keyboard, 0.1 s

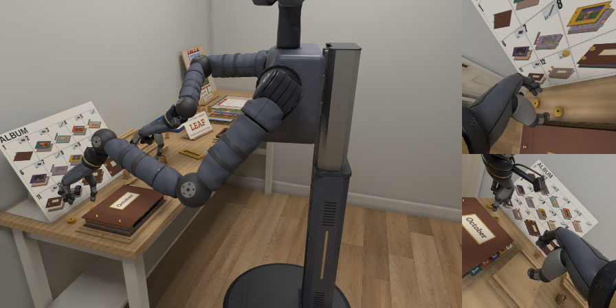R -300 508 1168, -24 97 0, -97 -24 0, 57, tips 15 11 124, 23 82 125, 6 83 125, -10 40 66, -21 39 60. L -471 577 986, 1 100 1, 100 -1 7, 48, tips 15 -15 124, 23 -78 125, 6 -79 125, -10 -40 66, -21 -39 60. Base. Camera 1436, 0 40 92, 100 1 0

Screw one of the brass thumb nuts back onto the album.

R> x1 L> a1 f1 w2 x1
